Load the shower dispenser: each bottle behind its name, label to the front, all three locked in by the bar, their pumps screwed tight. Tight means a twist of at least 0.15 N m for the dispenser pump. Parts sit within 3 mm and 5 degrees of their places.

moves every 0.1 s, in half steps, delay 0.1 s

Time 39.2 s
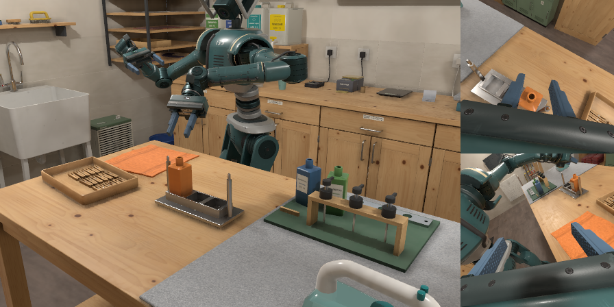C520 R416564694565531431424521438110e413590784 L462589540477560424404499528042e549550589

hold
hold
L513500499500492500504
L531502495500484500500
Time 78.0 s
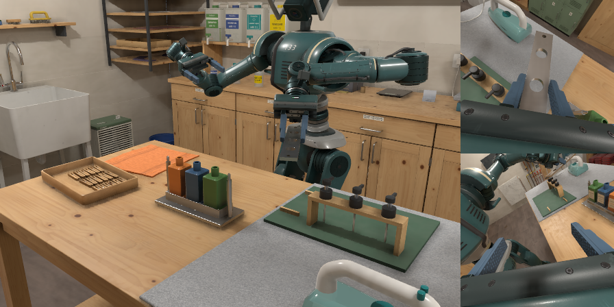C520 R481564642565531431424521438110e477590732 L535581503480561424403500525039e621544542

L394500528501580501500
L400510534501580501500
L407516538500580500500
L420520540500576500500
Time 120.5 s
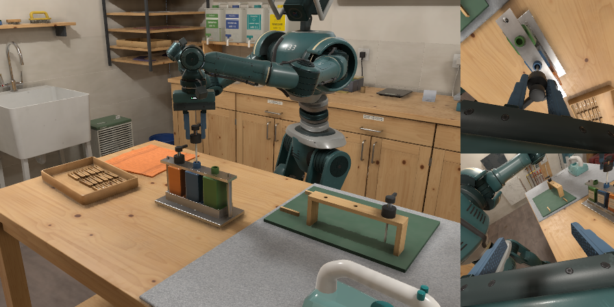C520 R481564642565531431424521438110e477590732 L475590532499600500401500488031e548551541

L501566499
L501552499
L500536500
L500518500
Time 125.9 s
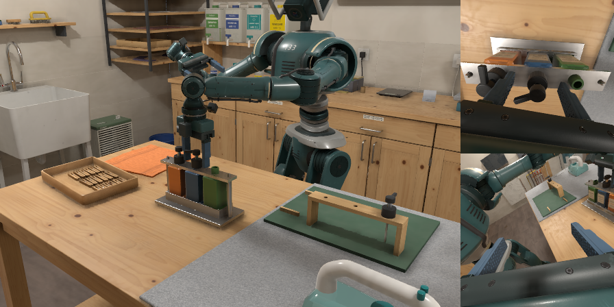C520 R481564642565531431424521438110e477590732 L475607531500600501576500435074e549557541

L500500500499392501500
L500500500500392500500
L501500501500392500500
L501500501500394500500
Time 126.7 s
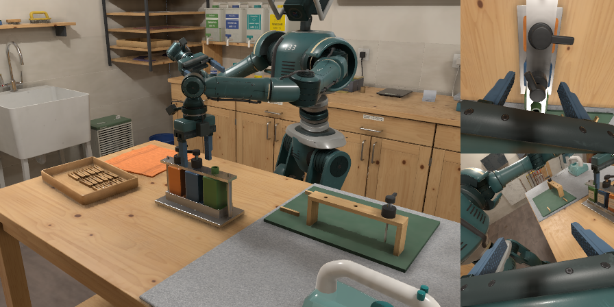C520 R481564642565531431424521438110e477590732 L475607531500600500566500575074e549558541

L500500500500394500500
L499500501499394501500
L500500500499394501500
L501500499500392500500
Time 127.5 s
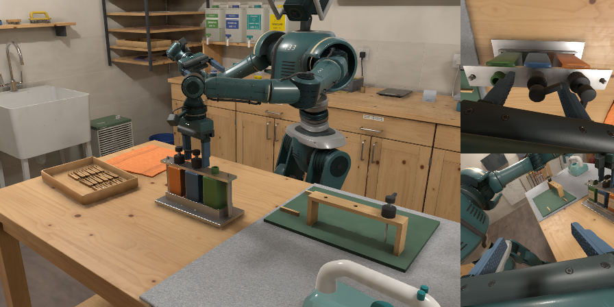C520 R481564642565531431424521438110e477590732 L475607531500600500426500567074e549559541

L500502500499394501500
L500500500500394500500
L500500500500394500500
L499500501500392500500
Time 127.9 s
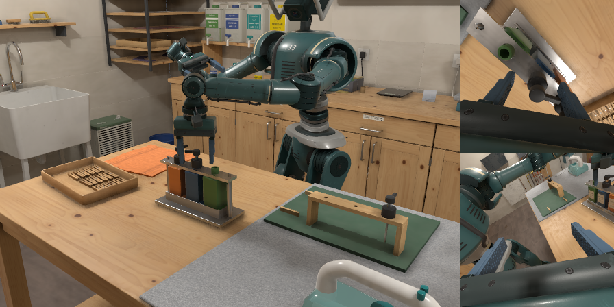C520 R481564642565531431424521438110e477590732 L475607531500600500400500496074e549560541

L500500500500396500476
L500500500500408500500
L500500500500428500500
L500500500500462500500
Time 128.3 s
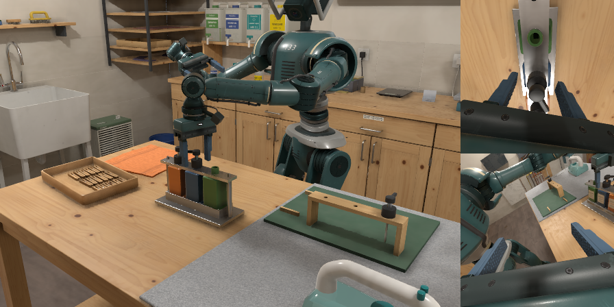C520 R481564642565531431424521438110e477590732 L475607531500600500426500432060e549561541

L500500500500488500500
hold
L500500500500500500472
hold
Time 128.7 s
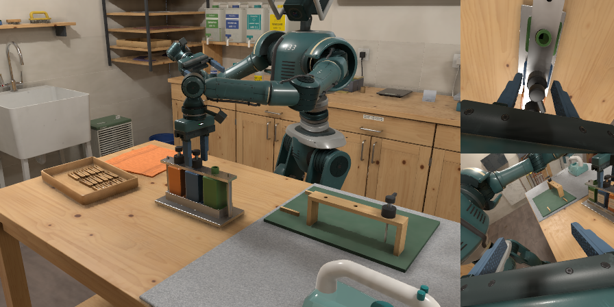C520 R481564642565531431424521438110e477590732 L475607531500600500434500425045e549561542

hold
hold
hold
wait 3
L500500500500532500500
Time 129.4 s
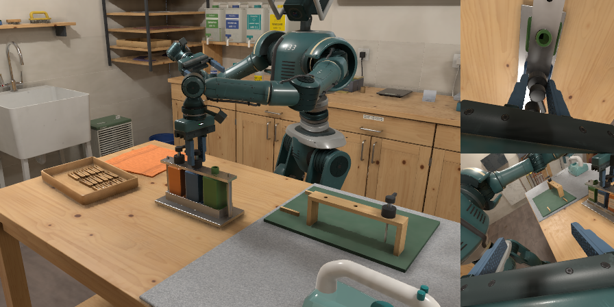C520 R481564642565531431424521438110e477590732 L475607531500600500434500425031e549561542

L500500500500566500500
L500500500500590500500
L500500500500602500500
L500500500500606500500
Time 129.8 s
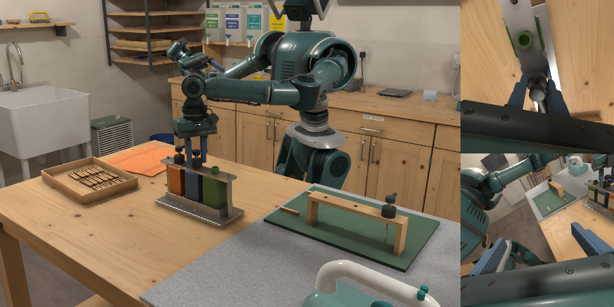C520 R481564642565531431424521438110e477590732 L475607531500600500406500465031e549560541

L500500500500606500500
L500500500500606500500
L500500500500608500500
L500500500500608500500
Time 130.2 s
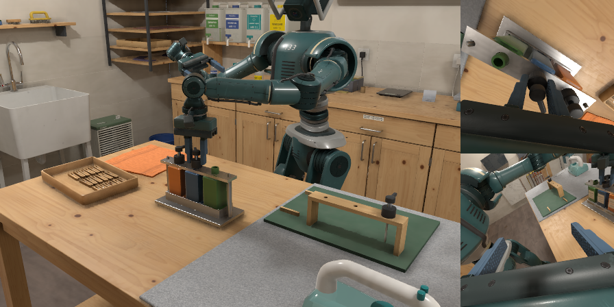C520 R481564642565531431424521438110e477590732 L475607531499600500408499540031e549560541

L500500500499606499500
L500500500499606499500
L500500500499608499500
L500500500500608500500
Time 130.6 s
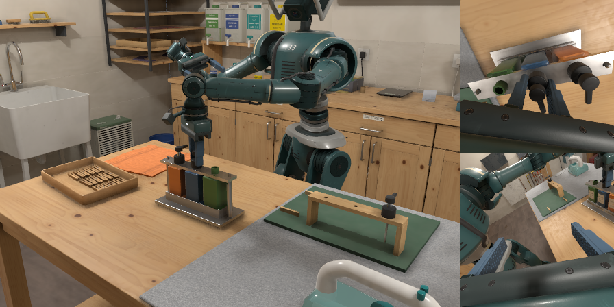C520 R481564642565531431424521438110e477590732 L475607531499600500463499593031e550559541

L500500500500608500500
L500500500499606499500
L500500500499606499500
L500500500499608499500
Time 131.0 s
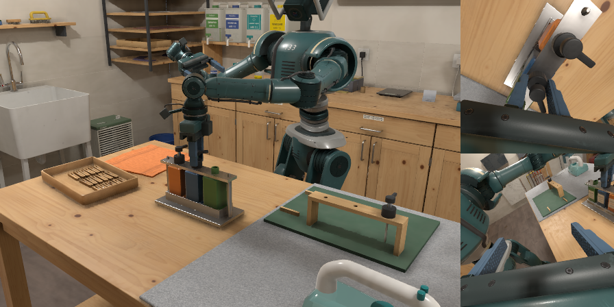C520 R481564642565531431424521438110e477590732 L475607531499600501539500592031e550559541

L500500500500608500500
L500500500500606500500
L500500500500606500500
L500500500500608500500
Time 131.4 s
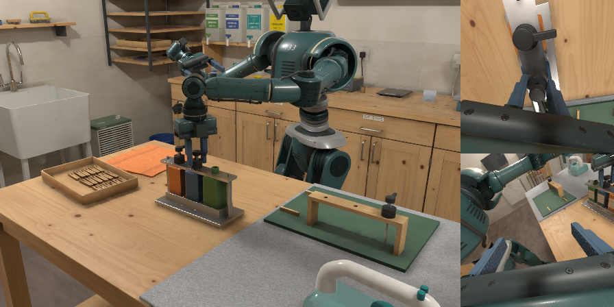C520 R481564642565531431424521438110e477590732 L475607531499600501592500539031e550558541

L500500500500608500500
L500500500500606500500
L500500500500606500500
L500500500500608500500
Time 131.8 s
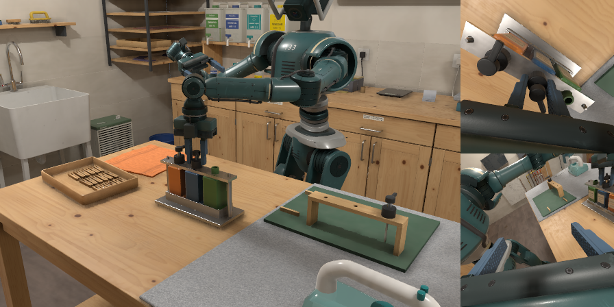C520 R481564642565531431424521438110e477590732 L475607531499600501593501463031e550558541

L500500500500606500500
L500500500500596500500
L500500500500580500500
L500500500500550500500
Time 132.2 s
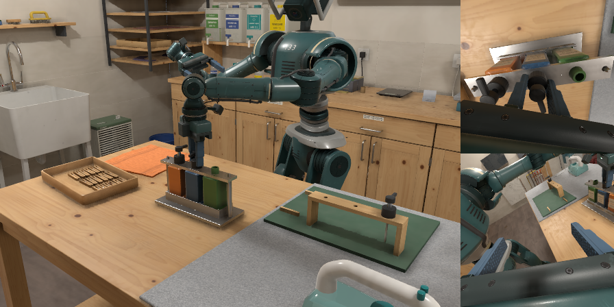C520 R481564642565531431424521438110e477590732 L475608532499600501545501411031e550557541

hold
hold
hold
L501500499500500500540
L501500499500500500540
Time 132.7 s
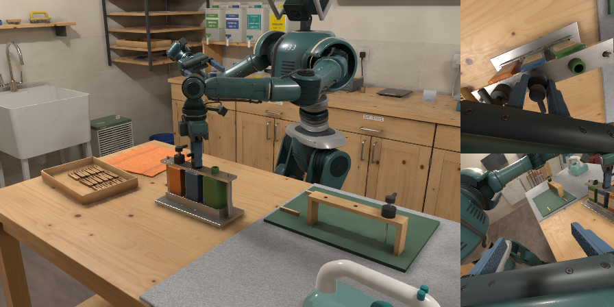C520 R481564642565531431424521438110e477590732 L475608532499600501532501405031e550557541

L500500500500500500540
hold
hold
hold
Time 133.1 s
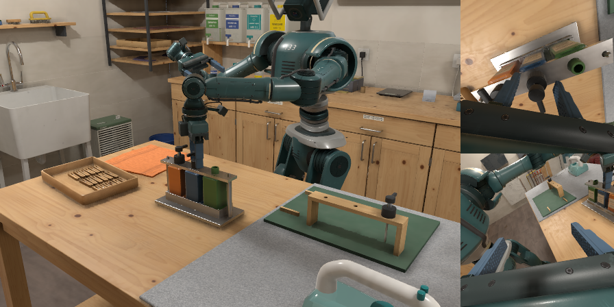C520 R481564642565531431424521438110e477590732 L475608531499600501532501405062e550557541

hold
hold
L500500500500482500500
L500500500500450500500
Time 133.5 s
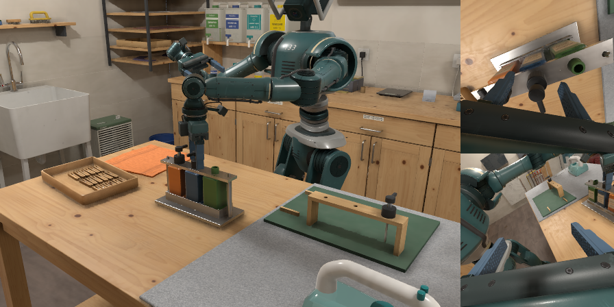C520 R481564642565531431424521438110e477590732 L475608531499600501532501405075e550557541

L500498500500420500500
L500498500500402500500
L500500500500394500500
L500500500500390500500e497494500
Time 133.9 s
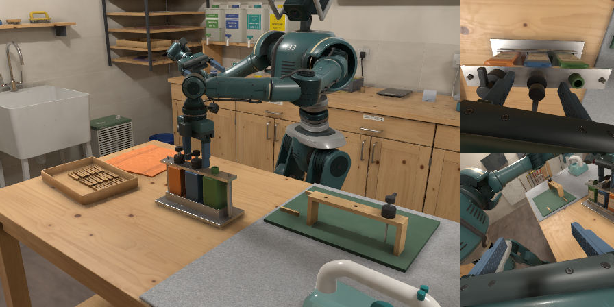C520 R481564642565531431424521438110e477590732 L475607531499600501574501433075e550557541

L500498500500388500500
L500498500500390500500
L500500500500390500500
L500498500500390500500
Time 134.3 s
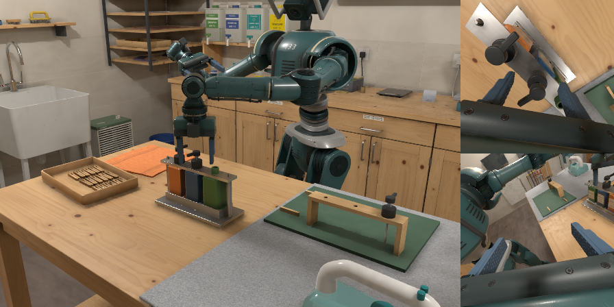C520 R481564642565531431424521438110e477589733 L475607531500600501600500506075e549557541

L500498500500390500500
L500500500499390501500
L500500500499390501500
L500500500500390500500
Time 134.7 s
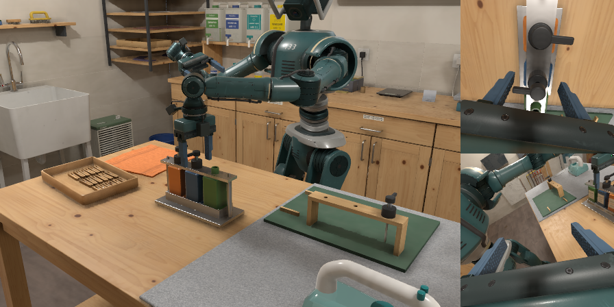C520 R481564642565531431424521438110e477589733 L475607531500600501565500576075e549558541

L500500500500390500500
L500500500500390500500
L500500500500396500476
L500500500500406500500
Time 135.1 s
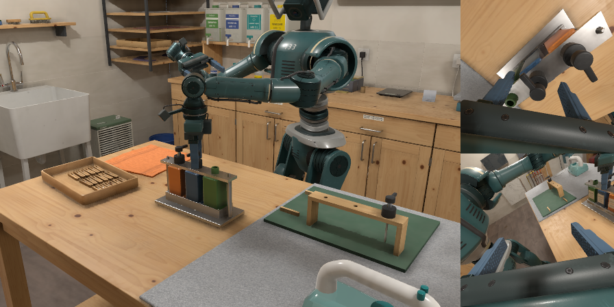C520 R481564642565531431424521438110e477589733 L475607531500600500491499600075e549558541

L500500500500432500500
L500500500500466500500
hold
hold
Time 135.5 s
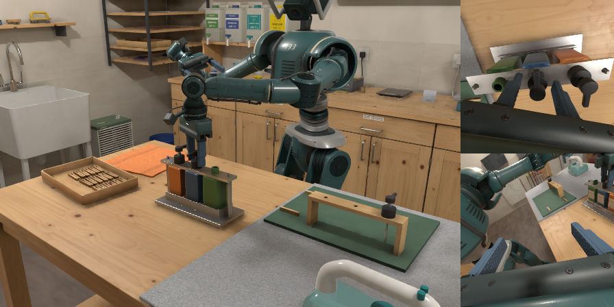C520 R481564642565531431424521438110e477589733 L475607531500600501445499583051e549559541

L500500500500502500472
hold
hold
hold
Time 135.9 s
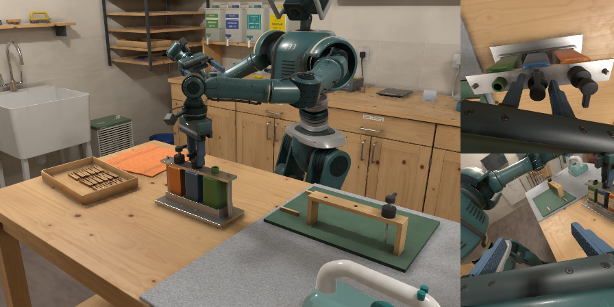C520 R481564642565531431424521438110e477589733 L475607531500600501445499583036e549559541

hold
hold
L500500500500518500500
L500500500500550500500
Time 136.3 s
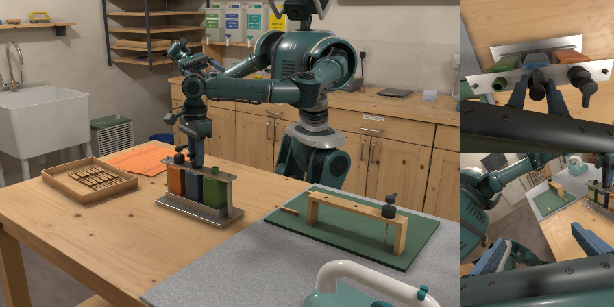C520 R481564642565531431424521438110e477589733 L475607531500600501446499584031e549559541

L500500500500580500500
L501500499500600500500
L501500499500610500500
L501500499500612500500
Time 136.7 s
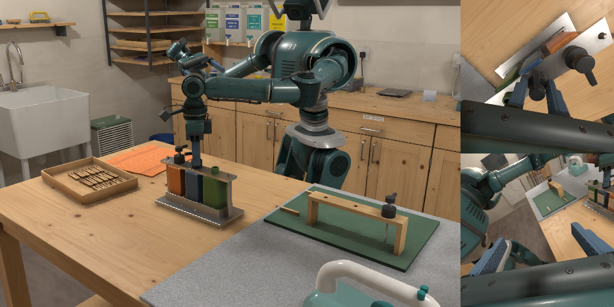C520 R481564642565531431424521438110e477589733 L475607532499600501503499600031e549559541

L500500500500612500500
L499500499500614500500
L499500499500614500500
L501500499500612500500
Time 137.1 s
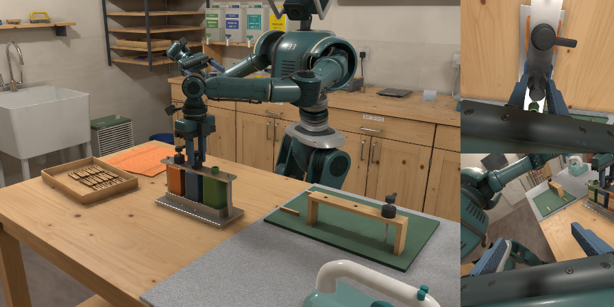C520 R481564642565531431424521438110e477589733 L475607532499600501575500566031e550558541

L501500499500612500500
L501500499499614499500
L499500499499614499500
L499500499499612499500
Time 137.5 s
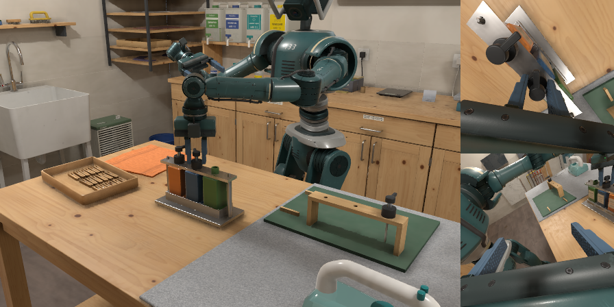C520 R481564642565531431424521438110e477589733 L475607532499600501599501490031e550557541

L500500497499602499500
L501500499499582499500
L501500499499560499500
L501500499499542499500
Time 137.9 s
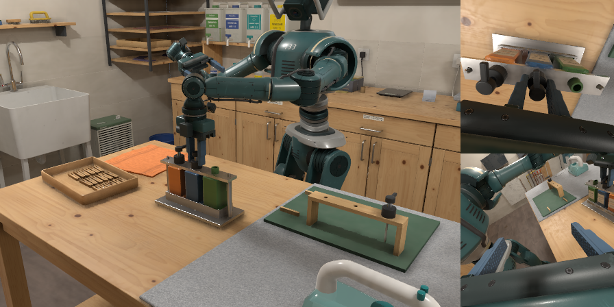C520 R481564642565531431424521438110e477589733 L475607532499600501572501430031e550557541

L501500499499528499500
hold
hold
hold
